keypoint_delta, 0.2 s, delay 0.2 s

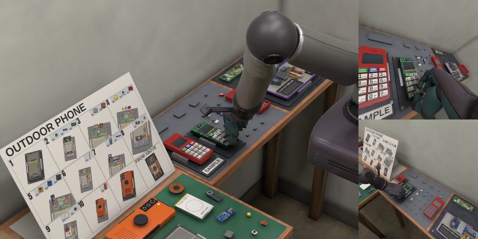R 122 1039 1357, 0 100 0, -13 0 99, 6, tips 18 32 106, 18 62 108, 6 43 74, -10 40 66, -21 39 60. Base. Camera 1071, -1 58 81, 100 2 0

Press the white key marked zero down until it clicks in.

R500501500499500506501500494t500505500i500495500m501500499r500500500l500500500 B500500500
